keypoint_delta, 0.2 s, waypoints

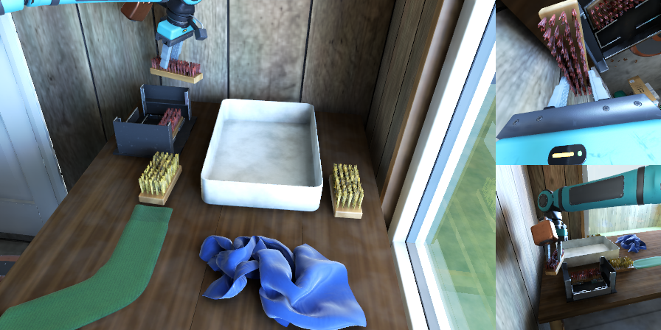R -208 423 1066, -29 95 14, -44 -1 -90, 37. Base. Camera 587, 2 59 81, 100 -3 0

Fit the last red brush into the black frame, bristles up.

R488499477496500476521500546 B500500500
